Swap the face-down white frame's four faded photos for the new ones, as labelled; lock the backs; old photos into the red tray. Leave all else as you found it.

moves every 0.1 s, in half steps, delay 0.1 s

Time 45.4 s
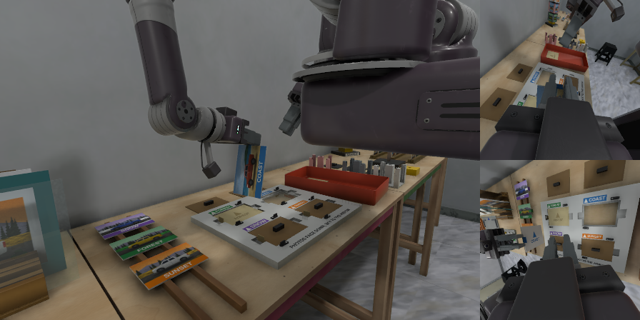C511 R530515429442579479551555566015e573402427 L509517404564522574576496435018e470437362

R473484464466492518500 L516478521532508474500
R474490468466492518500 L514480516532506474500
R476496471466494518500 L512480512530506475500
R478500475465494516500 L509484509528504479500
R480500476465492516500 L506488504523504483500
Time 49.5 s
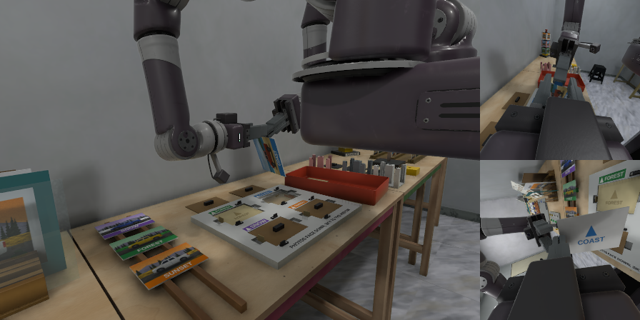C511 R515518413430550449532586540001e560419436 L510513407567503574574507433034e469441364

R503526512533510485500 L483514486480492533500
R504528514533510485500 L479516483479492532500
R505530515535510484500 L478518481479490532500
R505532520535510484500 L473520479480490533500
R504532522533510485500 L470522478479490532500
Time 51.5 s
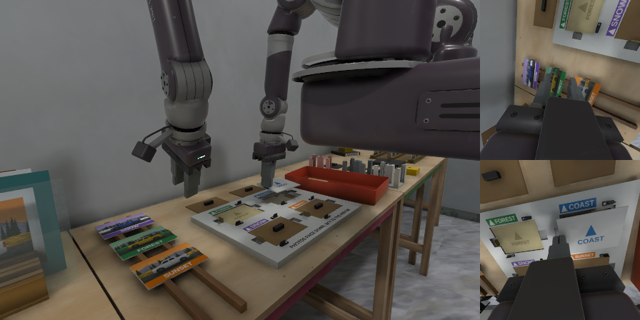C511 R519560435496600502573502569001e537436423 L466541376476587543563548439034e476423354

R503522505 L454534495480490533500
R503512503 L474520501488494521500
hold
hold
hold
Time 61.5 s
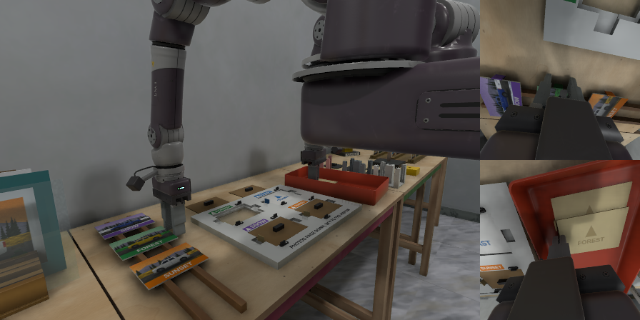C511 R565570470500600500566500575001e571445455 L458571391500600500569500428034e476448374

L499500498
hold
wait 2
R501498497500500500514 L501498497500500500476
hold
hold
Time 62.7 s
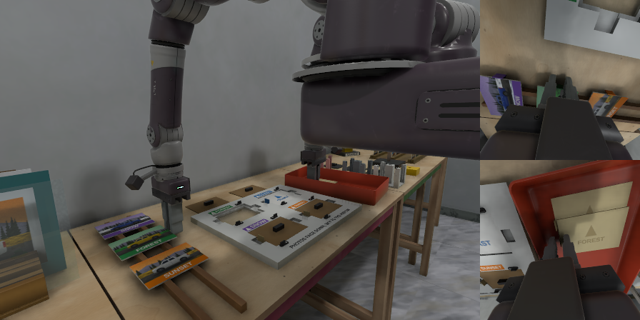C511 R565570470500600500566500575015e571445455 L458570391500600500569500428018e476446374

L500470500
L501484497
hold
hold
R498484501 L504492498509500509500
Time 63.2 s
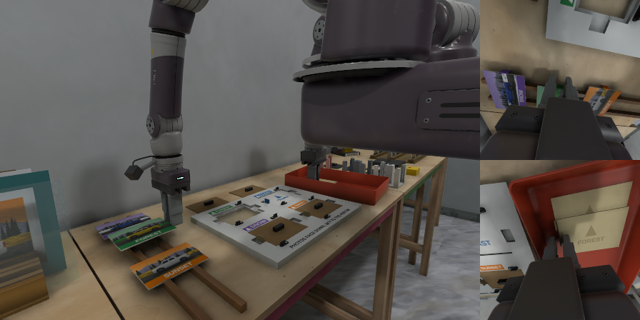C511 R565570470500600500566500575015e571445455 L458566391500600500569500428018e477443373

R497468503503500501500 L511480499517500518500
R494450501511500506500e498482496 L516468497524500524500e526462486
R491438495522500510500e501472493 L522460494527500525500e533462481
R489432481531500514500 L526454490528500527500
R487434466533498518500 L527452492528500527500
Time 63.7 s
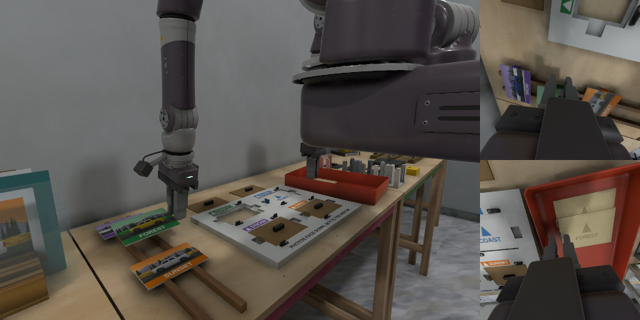C511 R563559471495599512566495575015e571431450 L462558391481597518567526430018e483433370

R483440457533498520500 L526454495530500526500
R474442457528500522500 L526454495528502522500
R465448452506500522500 L532456494525504502500
R456452448482496519500 L537456494522508481500
R455454446473494517500 L540456495520510471500
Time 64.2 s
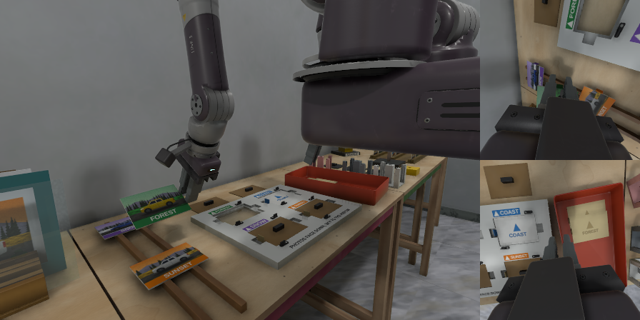C511 R556544459477593529567494574015e570419440 L470546389470586541561551439018e487426364

R457452445471496518500 L540458495518510467500
R457452445469496519500e515460467 L542460501520510467500e484482474
R457452445468494517500e514482478 L544462509520510467500e481480469
R460452446470494516500 L548464518520512467500
R458450447470496516500 L547466525519512469500
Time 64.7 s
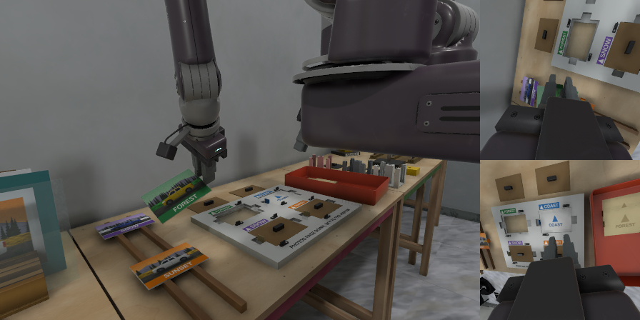C511 R544531445461592503563524574015e572408432 L481535390498581558569543442018e483418355

R461454448468496517500 L546472529519510469500
R462454451469494519500 L546472529518510467500
R465458452469494519500 L544472528518512467500
R468460455469496519500 L543472526519512469500
R468464460469496519500 L539472524521510468500
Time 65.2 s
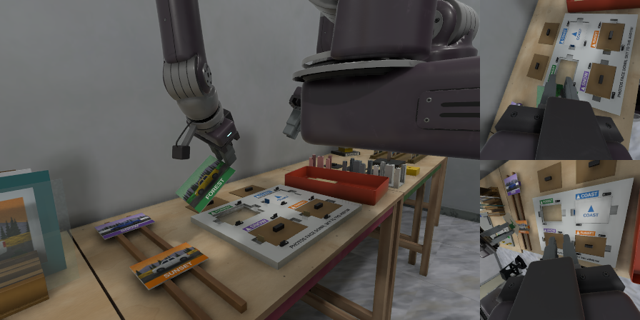C511 R533518432448582477554552566015e573403430 L494527398526567569574532441018e480420356

R470470463469494519500 L538472525521510468500
R472478467471496518500 L534474522519510469500
R472486469471496518500 L532476521519510469500
R473494470471496518500 L530478517519510469500
R477498473471496518500 L527478516519510469500
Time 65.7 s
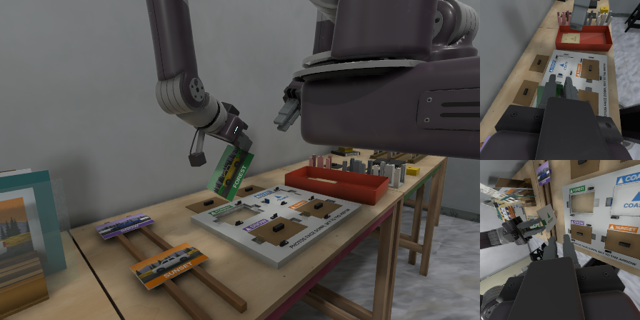C511 R525512422438564455541576550015e569409435 L503520404549543576576521439018e476427359

R480498476471496518500 L526478514519510469500
R482498480471496518500 L526478512519510469500
R485496483471496518500 L522480510519508469500
R489496485471496518500 L519480509519508469500
R493496490476498515500 L517482508522510470500
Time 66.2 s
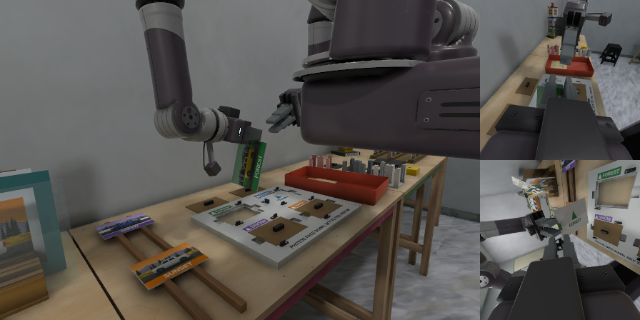C511 R520512416432538438526592528015e564423444 L510514408564514576575510435018e473439364

R497496493481498511500 L513484505520510471500
L511484504519508469500
R500498496497500503500 L510484502519508469500
R493500490 L506488499517508475500
R488504483 L505492497511506482500
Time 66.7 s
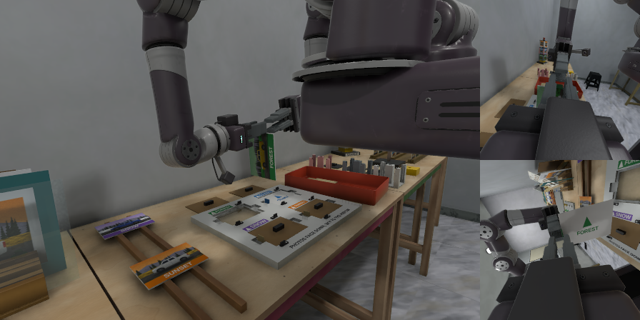C511 R518512415430526433518597518015e563428447 L513510409570482569570502429018e472454369

R485506481 L503496497506502489500
R485504483 L501498497503500497500
R491502489
hold
hold
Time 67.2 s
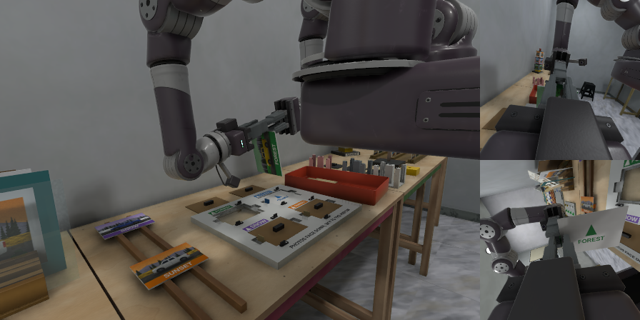C511 R515513411430526433518597518015e559430445 L513510409570474567569500428018e473456370

hold
R502498499500500500485
hold
hold
hold
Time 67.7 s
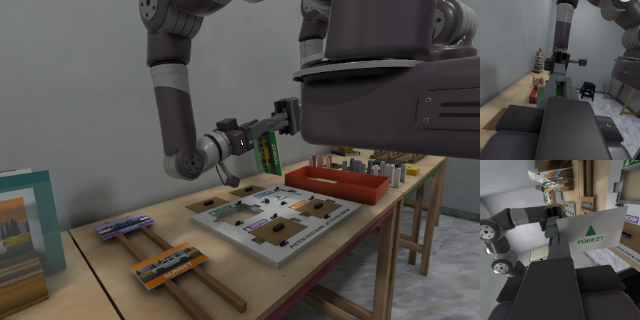C511 R515513412430526433518597518001e559430445 L513510409570474567569500428018e473456370

hold
hold
L502498499500500500530
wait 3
L498500496
L495502494
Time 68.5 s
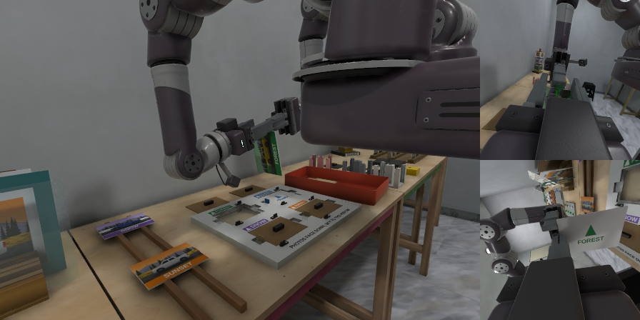C511 R515513412430526433518597518001e559429445 L513510409570474567569500428048e472456370

R502500499505502497500 L495502494497498503500
R502506499513504494500 L497504495492494510500
R503512501522506490500 L497506495486492517500
R504516505529508487500 L493508494480488523500
R504522505533510485500 L490510493479486525500
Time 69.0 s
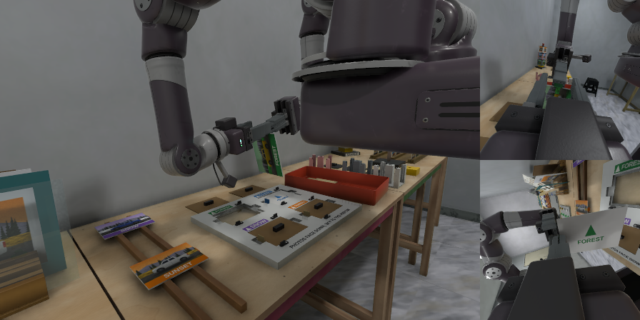C511 R515515412429537440525593528001e560424441 L511511408568486572573501431048e471449366

R503526505535510484500 L489512490477486526500
R500528504535510484500 L486512489477486526500
R495530504535510484500 L483514486477486526500
R491532504534510482500 L477516484477486526500
R485532500534512482500 L476518482477486526500
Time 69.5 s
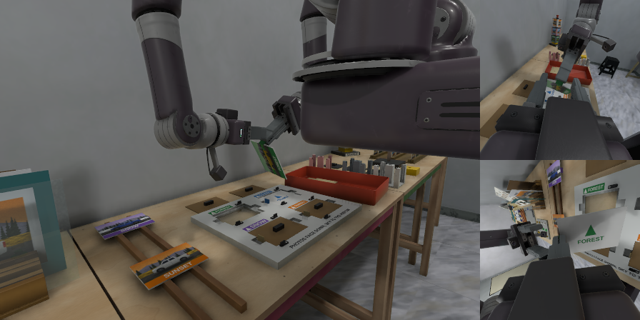C511 R514523414432563462541575552001e556417432 L507515406557517580581506442048e472435359

R479532497535512484500 L474520481477486526500
R476534496535510484500 L472520478477486526500
R470538496535510484500 L469522477477486526500
R466540494535510484500 L467524476477486526500
R464540493535510484500 L462526474477486526500
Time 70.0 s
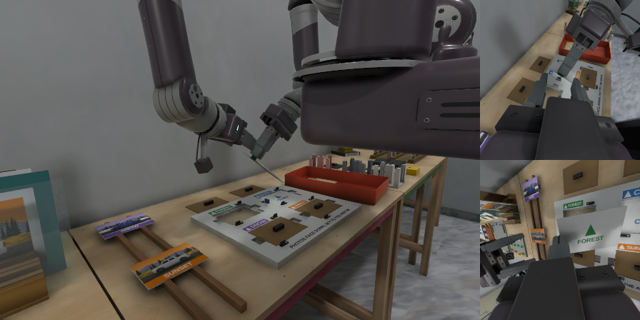C511 R507533413441580491556549566001e544418414 L499521400538546580586514451048e475425354

R464540493535512486500 L460526470477486526500
R462542489526508479500 L459528468477484526500
R463544482506504471500 L456528467477484526500
R464542479493500466500 L453530464477486526500
R467542480490500463500e484516494 L450532463475486527500e501494497
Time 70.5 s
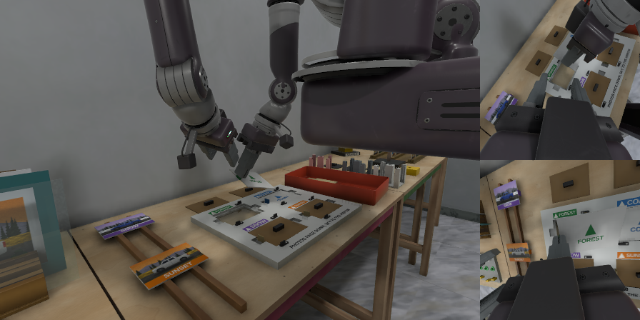C511 R496545410459591509568523570001e533425400 L487529392513568572588526459048e478420350

R469542481491500462500e471544489 L448532462475486527500
R472544482493500461500 L449530460477484526500
R476546482492500464500 L448530458477484526500
R483548486494500468500 L448530458475486527500
R489544490496500478500 L448528462475486527500
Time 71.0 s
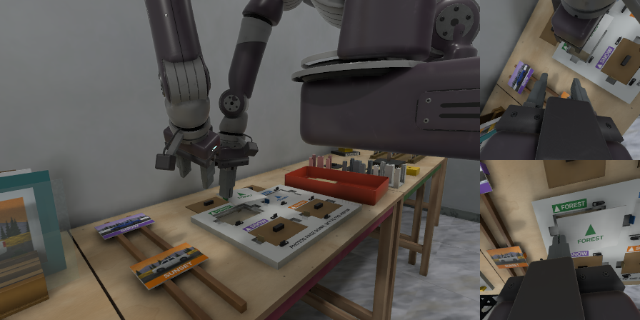C511 R488557405493600501573504568001e525441398 L472538380487582555585538464048e478421350

R493534494 L446528470478484528500
R495520498 L460522479481488522500
R497508499 L481510491490494511500
R502500499
hold
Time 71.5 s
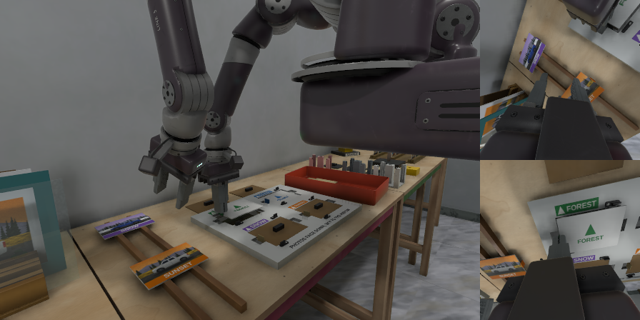C511 R486564404500600500573500568001e523448397 L462544375468586540582546466048e478424353

hold
hold
hold
R503498501 L503498503
hold
R503498501
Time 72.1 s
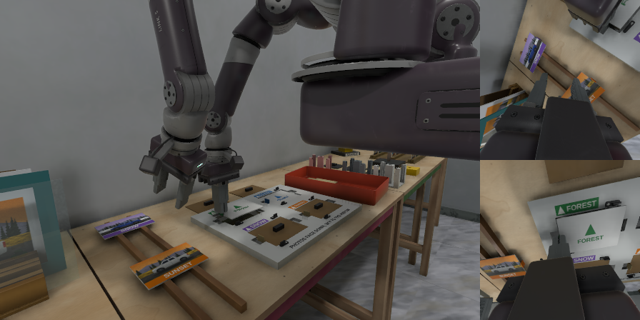C511 R486564404500600500573500568001e523447397 L462544375468586540582546466048e479425353

hold
hold
R502506499503498501500 L478510506491494513500
R503514497504498505500 L454524510481488520500
R504518498 L449532519477492502500
R504516498 L455534523476498480500
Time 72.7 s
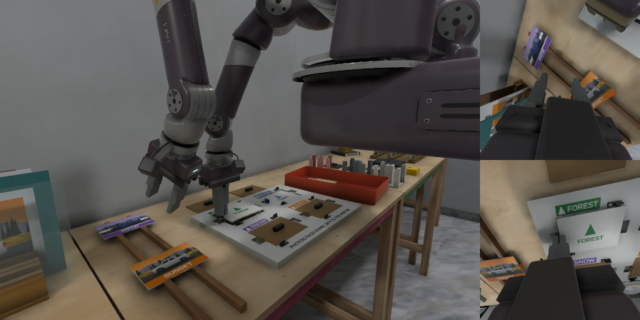C511 R486567404498600502572500569001e522449397 L454548377462588529581547465048e479428359

R501510497 L457532522476500471500
R499504494 L457530522477498469500
R502502495499500498500 L460528523477498469500
R503502497497500497500 L463526521477500469500
R502502499 L472520515479500472500
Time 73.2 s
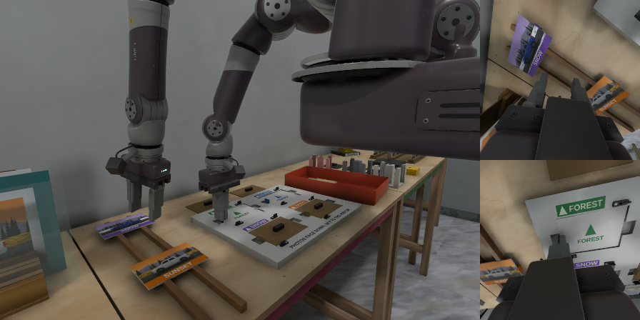C511 R486569403499600501573500569001e522451396 L443557384489599508590514458048e473436363

R503502501 L484514508483500477500
L495506503492500486500
hold
L503498501500500500500
hold
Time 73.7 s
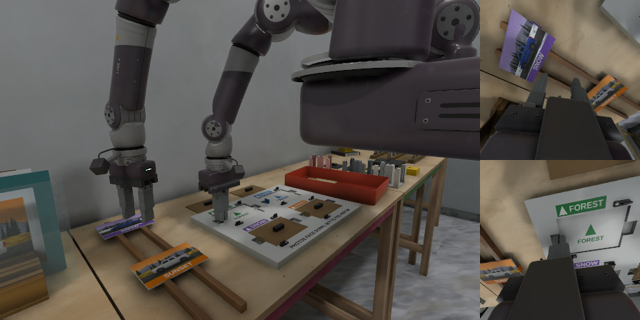C511 R486569403499600500573500569001e522452397 L440560385500600500591500458048e470442364

hold
R502498499
hold
hold
hold
R503498501500500500540 L502496499500488500500
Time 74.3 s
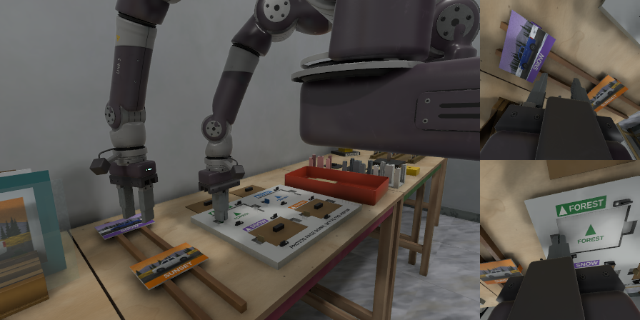C511 R486569403499600501573500569001e522452396 L440560385500600500591500458048e470442364

R503496501500500500540 L502498499500474500500
R503488501500500500527 L502498499498468501500
R501480502 L504498498498468501500
R502478510 L503496501500468500500
R501482522499500498500 L503498503501468502500
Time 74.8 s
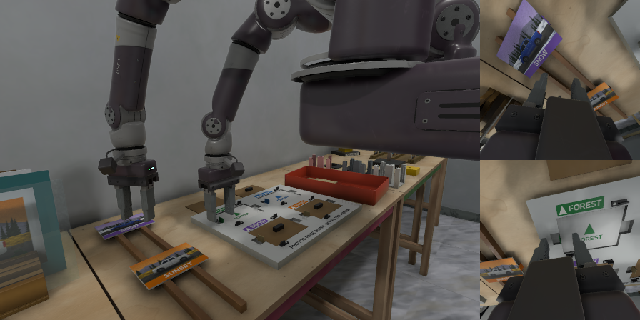C511 R486567403500600501573500569048e523449397 L440560385500600500598500481048e470442364

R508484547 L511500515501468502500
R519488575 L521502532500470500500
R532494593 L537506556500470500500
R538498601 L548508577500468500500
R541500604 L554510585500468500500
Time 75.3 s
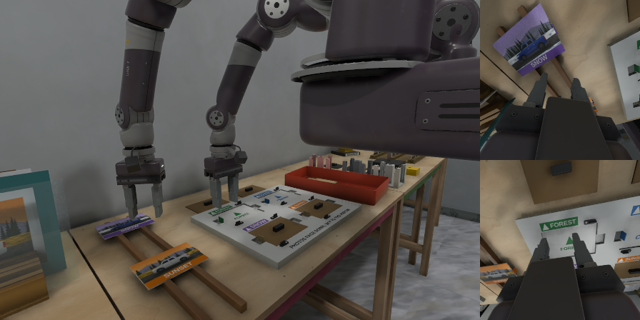C511 R490564421500600500573500569048e526447411 L445561394500600500599500511048e475444372

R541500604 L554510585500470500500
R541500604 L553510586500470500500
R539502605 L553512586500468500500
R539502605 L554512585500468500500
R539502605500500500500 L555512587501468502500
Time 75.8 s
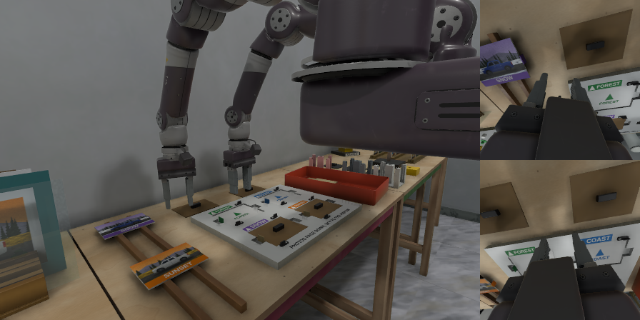C511 R501564450500600500573500569048e535449429 L459564417500600499592500540048e487452385

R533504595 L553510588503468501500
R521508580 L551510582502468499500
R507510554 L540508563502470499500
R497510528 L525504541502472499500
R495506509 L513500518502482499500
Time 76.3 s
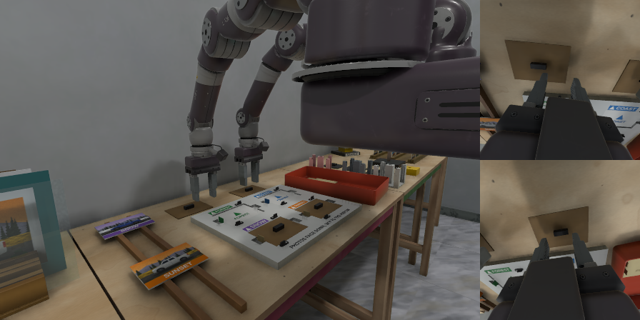C511 R507567471500600499572500569048e541457439 L472567438500600499576501565048e496464392

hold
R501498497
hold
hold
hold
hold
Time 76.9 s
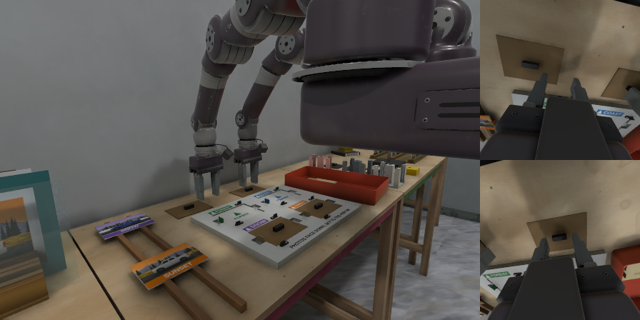C511 R507567471500600500573500569048e541458439 L473567440500600500573500569048e497464392

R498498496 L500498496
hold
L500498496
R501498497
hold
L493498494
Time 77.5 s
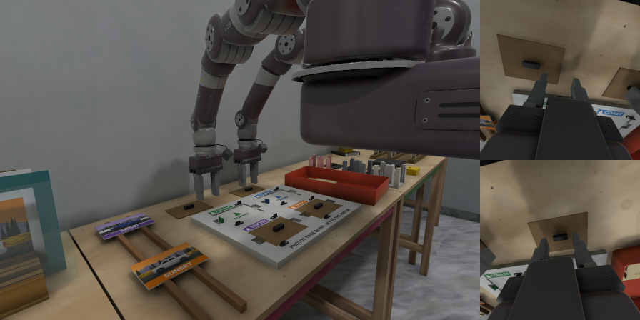C511 R506568471500600500573500569048e540458439 L473567439500600500573500569048e496464392

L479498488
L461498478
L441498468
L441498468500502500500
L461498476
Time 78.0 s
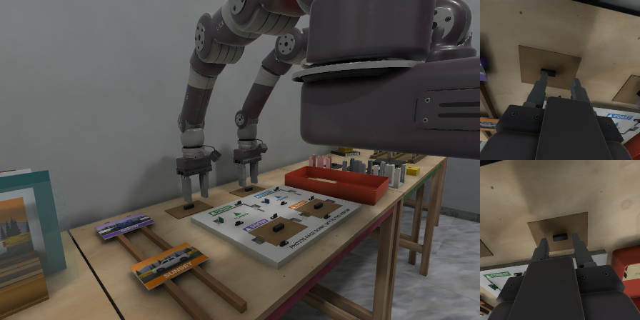C511 R506568471500600500573500569048e540458439 L461567433501600500573500568048e490464388

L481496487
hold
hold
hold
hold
